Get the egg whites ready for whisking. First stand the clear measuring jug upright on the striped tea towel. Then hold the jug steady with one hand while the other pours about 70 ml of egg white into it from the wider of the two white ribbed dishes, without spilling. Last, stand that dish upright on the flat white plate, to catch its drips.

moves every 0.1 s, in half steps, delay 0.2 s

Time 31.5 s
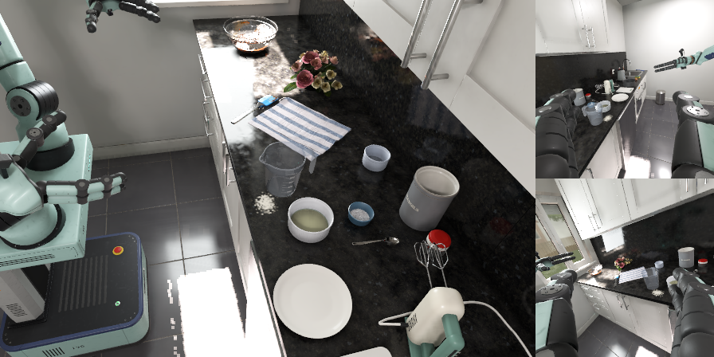C545 R419631391564507577571534438152t500408677i515590678m485590678e326600406 L406625523557507418418502443152t500592677i515409678m485409678e280614562

hold
L510500498500498503500
L525498492502496507500
L550498487506494515500
L574500481506490524500
L590508477508488528500
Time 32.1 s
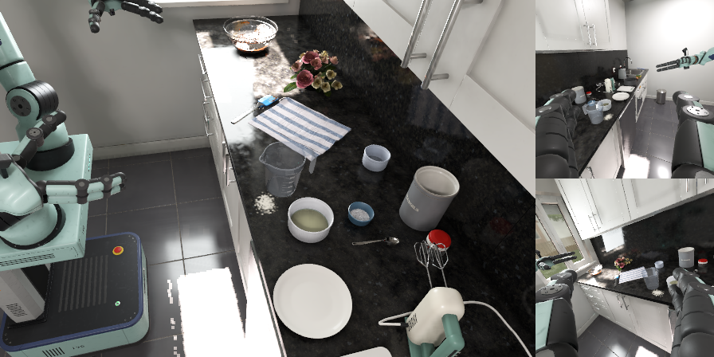C545 R419631391564507577571534438152t500408677i515590678m485590678e326600406 L410625522558510419419500442152t500592677i515409678m485409678e282613562

L600514474511486530500
L604520475513484532500
L604526475513482532500
L600534474511482530500
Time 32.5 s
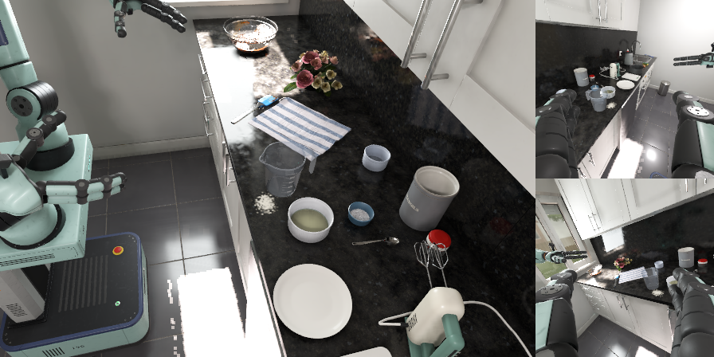C545 R419631391564507577571534438152t500408677i515590678m485590678e326600406 L430627517560528425425487435152t500592677i515409678m485409678e297607559

L598540473512480529500
L595546470514480527500
L591550467515478526500
L587556461516476524500
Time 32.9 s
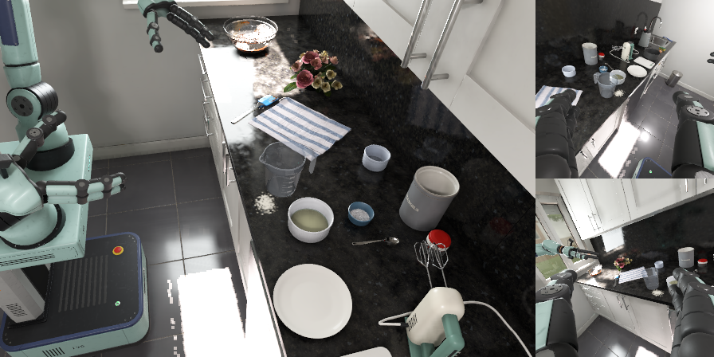C545 R419631391564507577571534438152t500408677i515590678m485590678e326600406 L451636512560548437438478424152t500592677i515409678m485409678e318604557

L583558457516476521500
L580558452516474518500
L576560447516472518500
L571560437517470514500
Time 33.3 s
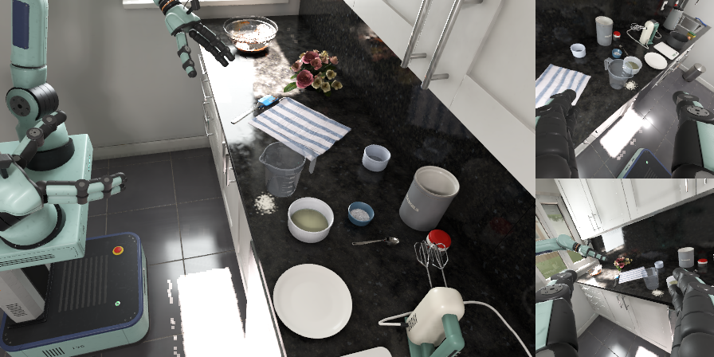C545 R419631391564507577571534438152t500408677i515590678m485590678e326600406 L469648504559565452455477413152t500592677i515409678m485409678e338604553

L565558429517468511500
L558554421516466509500
L554550417517466504500
L549548411517464501500
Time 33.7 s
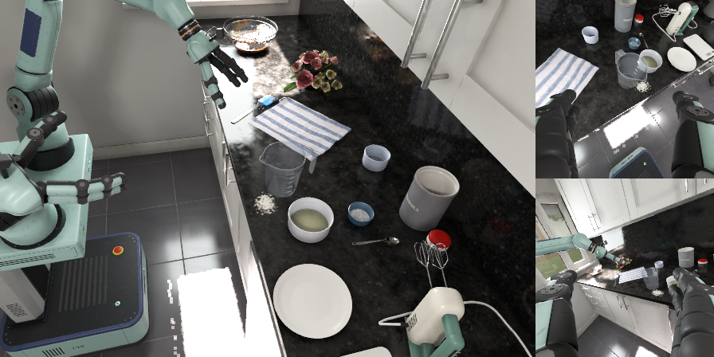C545 R419631391564507577571534438152t500408677i515590678m485590678e326600406 L484661491559576473478483404152t500592677i515409678m485409678e356607538

L547544406517464499500
L545544410515466494500
L544544419514470493500e544558383
L539540444509478495500
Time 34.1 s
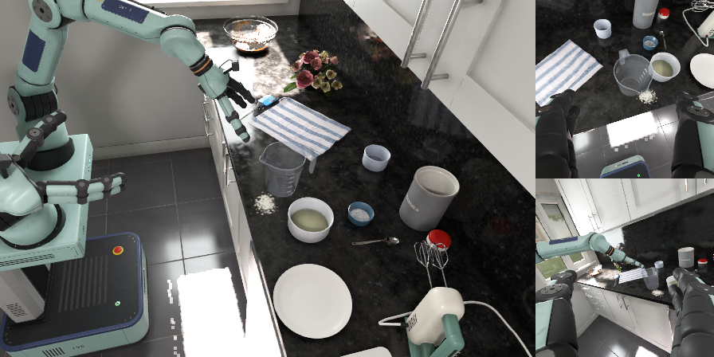C545 R419631390564507577571534438152t500408677i515590678m485590678e326600406 L495671473561579497503495400152t500592677i515409678m485409678e369613511

L532534472505488497500
L519522493
L508508499
hold
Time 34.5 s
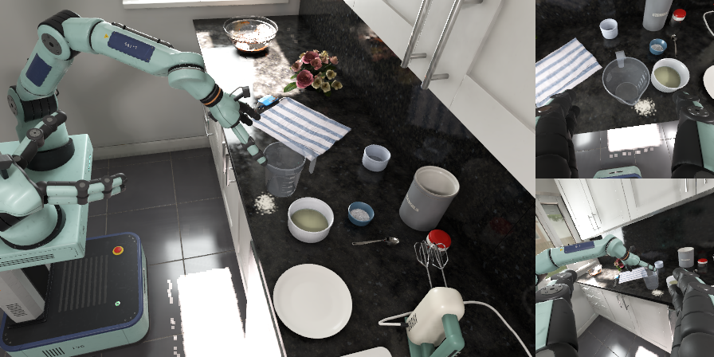C545 R419631390564507577571535438152t500408677i515590678m485590678e326600406 L503679463563577511516500401152t500592677i515409678m485409678e377624492

hold
L500502500
L508510499t500496500i500504500m500504500
L520522498t500495500i500505500m500505500
L534540500t500495500i500505500m500505500
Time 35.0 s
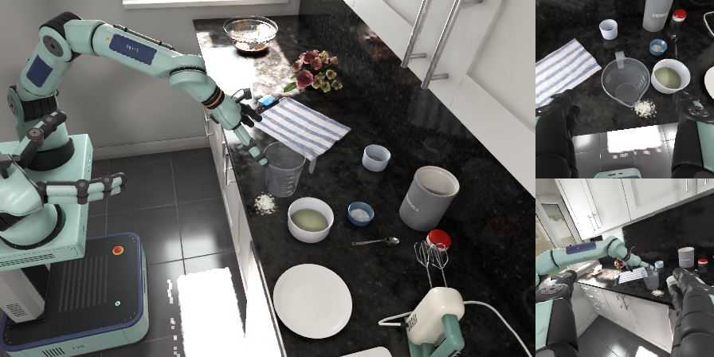C545 R419631391564507577571534438152t500408677i515590678m485590678e326600406 L504680463563577510516500401152t500592677i515410678m485410678e378625491

L548554501t500496500i500504500m500504500
L556566505t500496500i500504500m500504500
L557568506i500504500m500504500
L549560507t500497500i500504500m500504500
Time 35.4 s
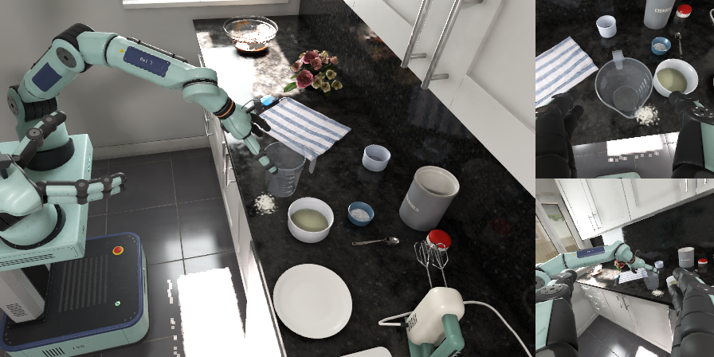C545 R419631390564507577571534438152t500408677i515590678m485590678e326600406 L512689463563577511516500401146t500585677i515417678m485417678e385631490

L539546507t500497500i500504500m500504500
L527532505t500497500i500504500m500504500
L519522503t500497500i500504500m500504500
L510512503t500497500i500504500m500504500
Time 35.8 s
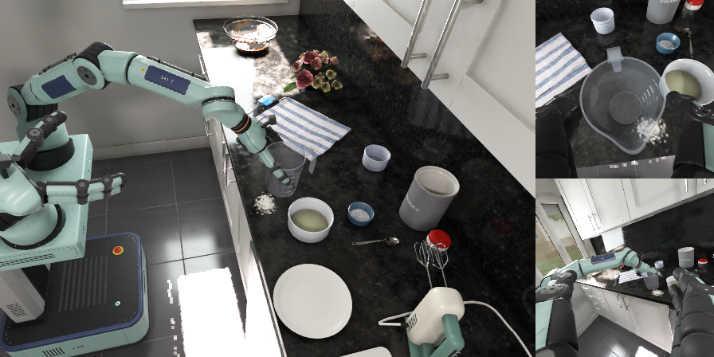C545 R419631390564507577571535438152t500408677i515590678m485590678e326600406 L522701465563577511516500401136t500581677i515422679m485422679e394643489

L504504501t500497500i500504500m500504500
Lt500497500i500504500m500504500
Lt500497500i500504500m500504500
Lt500497500i500504500m500504500
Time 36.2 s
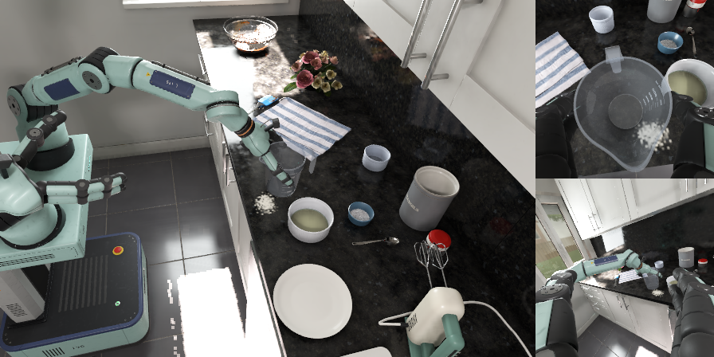C545 R419631391564507577571534438152t500408677i515590678m485590678e326600406 L524703465563577510516500401128t500577677i515427678m485427678e397646489

Lt500497500i500504500m500504500
Lt500497500i500504500m500504500
Lt500497500i500504500m500504500
Lt500501500i500499500m500504500
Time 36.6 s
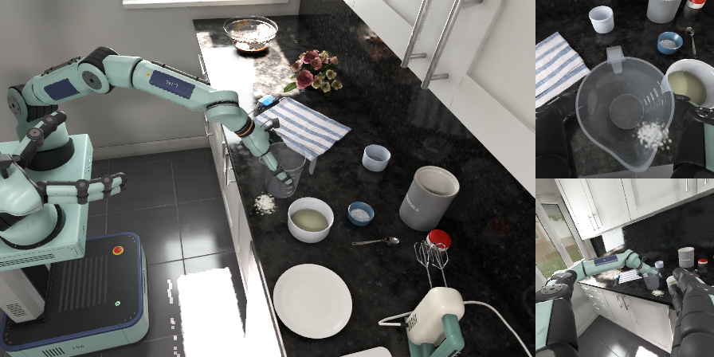C545 R419631391564507577571535438152t500408677i515590678m485590678e326600406 L524703465563577510516500401119t500573677i515431678m485431678e397646489

Lm500504500
Lm500499500
Lt500494500i500504500m500501500
R502500501 L499496502t500490500i500507500m500504500
R513508503 L499482502t500488501i500509501m500508501
R529518506497502500500 L499466507i500509501m500509501
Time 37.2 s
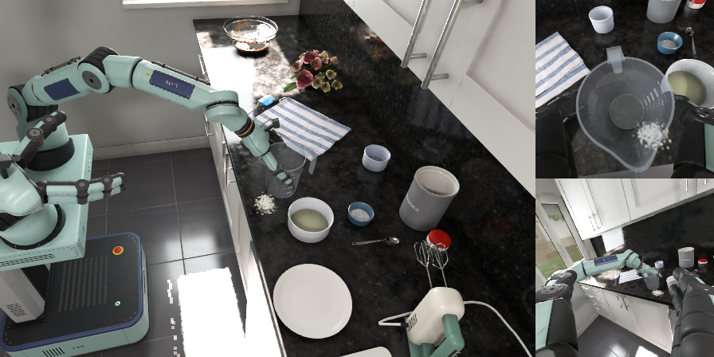C545 R419631390564507577571535438152t500408677i515590678m485590678e326600406 L524703465563577510516500401117t500572677i515431678m485434678e397646489

R552530510493502499500 L503458534t500489501i500510501m500510501
R568540515492504501500 L506456565
R583548520489506504500 L508464590m500509500
R590550521485506506500 L506474602
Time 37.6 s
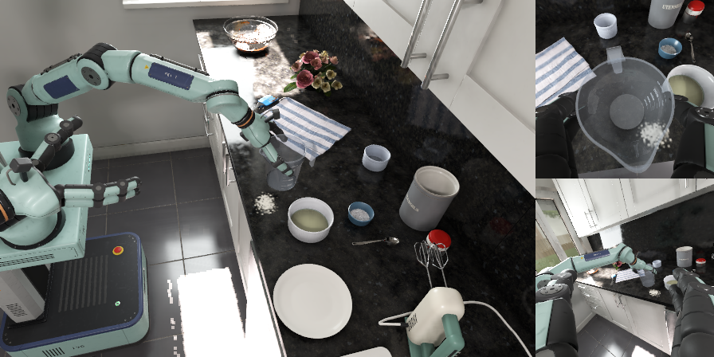C545 R427636392564509576570532437152t500408677i515590678m485590678e329600405 L524696470563577511516500401114t500571677i515432678m485435678e396644491

R591550522482506509500 L507484607
R593550523483508511500e540498492 L505488609
R593548526483508511500e539500491 L507490610500498500500
R593548526480508512500e537502484 L507492610
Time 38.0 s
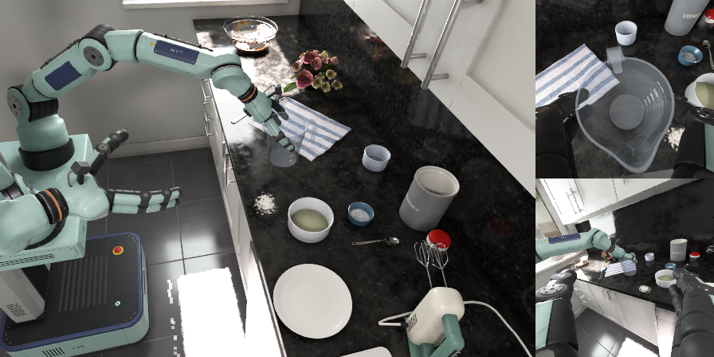C545 R446647397565520573567529432152t500408677i515590678m485590678e338599401 L525691491563577510516500401114t500570677i515432678m485435678e395637503

R594548524480510512500e534504479 L507496610
R593546526481512510500e535506474 L505496609
R592546527481512510500e536508470 L507500610500498500500
R592546527482512509500 L508504609
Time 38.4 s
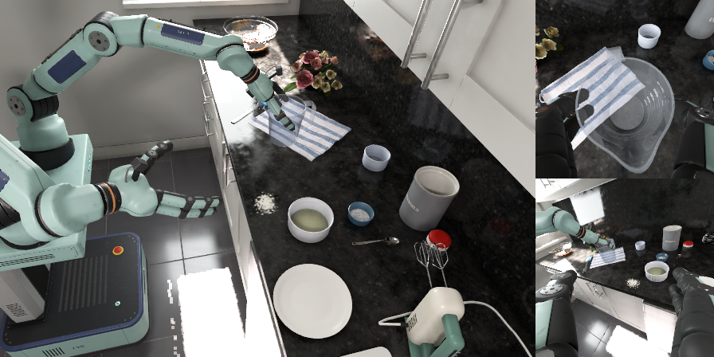C545 R467658402566535566561525425152t500408677i515590678m485590678e347600396 L527690515563577511517500401114t500570677i515432678m485435678e394633516

R593548529482514506500 L508514606
R592548530483516504500 L504524598
R591548532485516503500 L503540568
R589548531484516500500 L502552535
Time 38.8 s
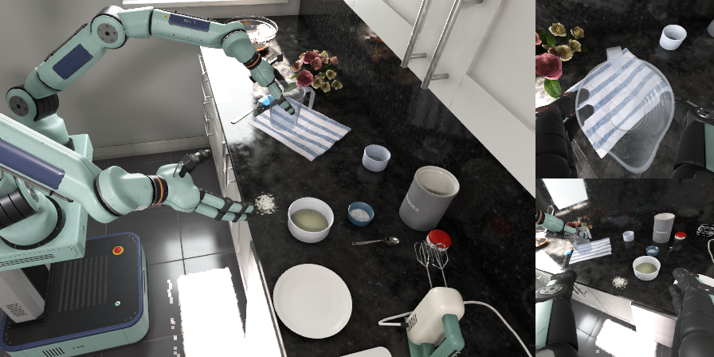C545 R486669408569547556554518418152t500408677i515590678m485590678e356603387 L528692538563577511517500402114t500570677i515432678m485435678e395634529

R591550529485518496500 L501546508
R589552531489518491500 L499530502
R587554534492518488500 L499512502
R584560534492518485500 L500504500
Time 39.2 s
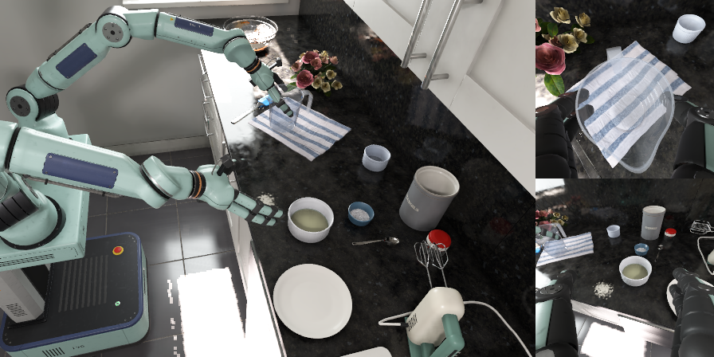C545 R506680414574551543545509411152t500408677i515590678m485590678e370610373 L528701545563577511517500402114t500570677i515432678m485435678e396636534

R576562530494516485500e592570459
R565560526497512485500e585574461
R546550517499508489500e564562470
R528536510e542546481
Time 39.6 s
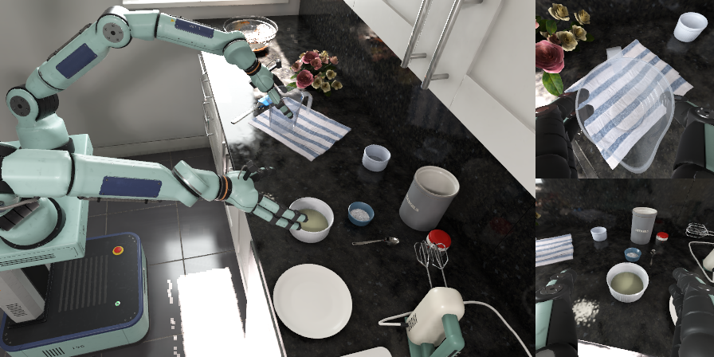C545 R523692421583546532535502406152t500408677i515590678m485590678e389622366 L528703545563577511518500402114t500570677i515432678m485435678e396636534

R513518506500502497500
R504506501
hold
hold
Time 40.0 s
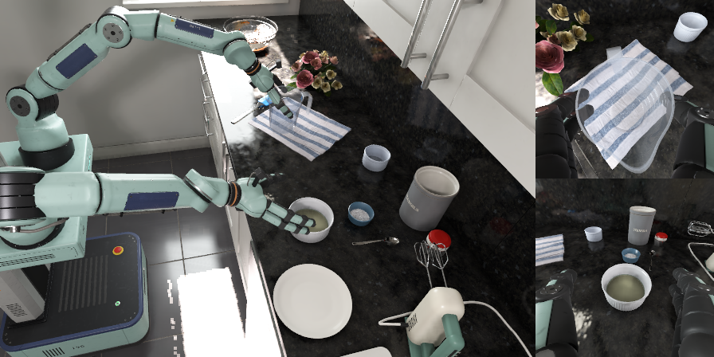C545 R528699423586542530533500405152t500408677i515590678m485590678e399632362 L528703545563577511518500402114t500570677i515432678m485435678e396637534

R507510501t500502500i500498500m500498500 Lt500492501i500507501m500507501
R517522501t500505500i500495500m500495500 L497498500t500497500i500502500m500502500
R530542504 Lt500501500i500499500m500499500
R539556507t500502500i500501500m500501500
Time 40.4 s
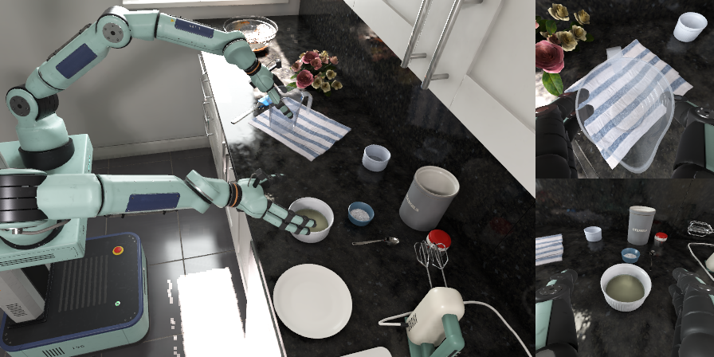C545 R529700423586542529533500405152t500409677i515589678m485589678e399633361 L528703545563577511518500402115t500570677i515432678m485435678e396637534

R542566509t500507503i500495502m500495502 Lt500501500i500499500m500499500
R539566512t500501500i500499500m500499500 Li500499500m500499500
R531556510t500503499i500496499m500496499 L499498502500502497500t500503500i500497500m500497500
R523542506 L497498500501502496500t500506500i500494500m500492500
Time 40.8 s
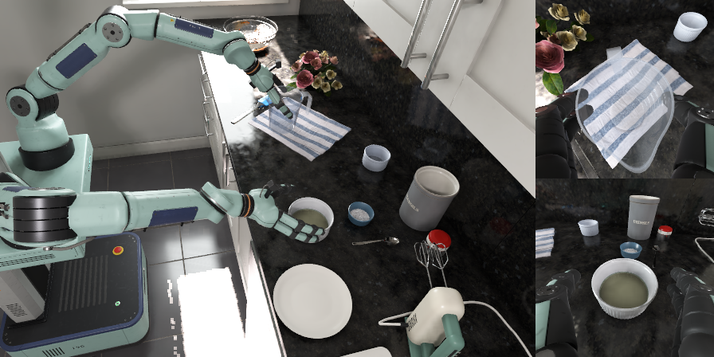C545 R537712425586542530533500406147t500416678i515585679m485585679e409643360 L528703545563577511518500402118t500573677i515430678m485433678e396636534

R516528506t500502499i500497499m500497499 L494500500501502496500t500509500i500491500m500489500
R510520506t500503500i500495500m500495500 L494500498501504493500t500509500i500489500m500488500
R506512502t500504500i500495500m500495500 L493500499501504493500t500507500m500490500
Ri500495500m500495500 L493498499501504493500
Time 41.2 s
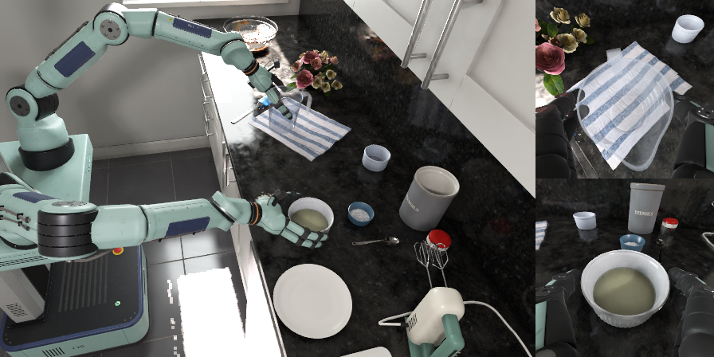C545 R542721426586542530533500405141t500418677i515581678m485581678e416653360 L528702545566575511516500401134t500580677i515423678m485424678e395635535

Rt500503500i500495500m500495500 L493498499502504491500t500501500m500498500
Rt500502500i500495500m500495500 L492500501501506490500
Rt500503500i500495500m500495500 L490500502501506490500
Rt500503500i500501500m500495500 L487500503502508486500
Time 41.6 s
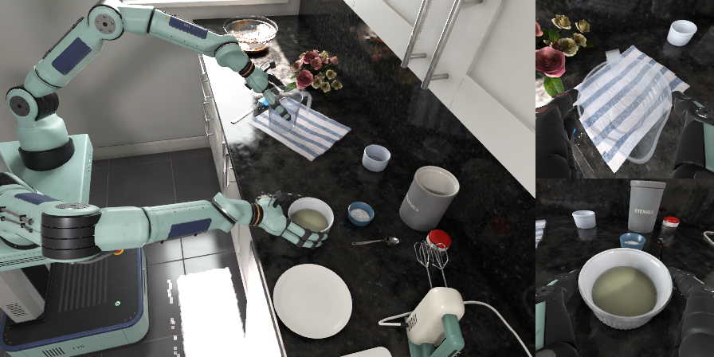C545 R543722426586542530533500405130t500422677i515575678m485574678e417654360 L526702545571570509513500401146t500585676i515416678m485416678e392631536

Rt500503500i500501500m500495500 L484504500501512480500
Rt500503500m500495500 L482506503501514474500
Rt500504500m500499500 L484514507499516470500
Rt500506501i500494501m500494501 L488520505500518469500
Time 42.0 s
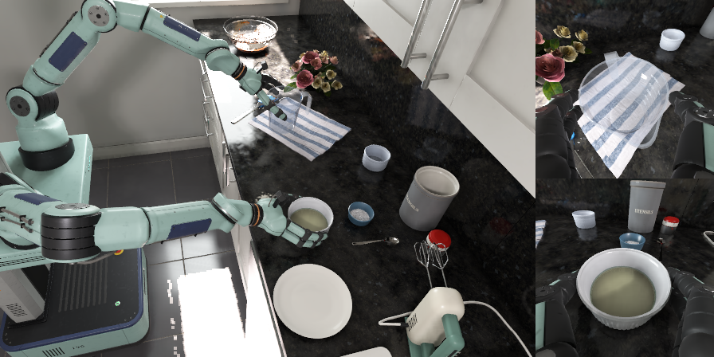C545 R543722426586542530533500405124t500425677i515574678m485570678e417654360 L524702545579561505506500400146t500585676i515416678m485416678e387627539

Rt500518502i500485502m500484502 L492520506499516470500e500510534
Rt500529501i500476502m500474501 L496518505499514473500e508516531
Rt500532500i500476501m500473500 L499516504498512480500e510518529
Rt500533500i500475501m500472500 L500512503497508485500
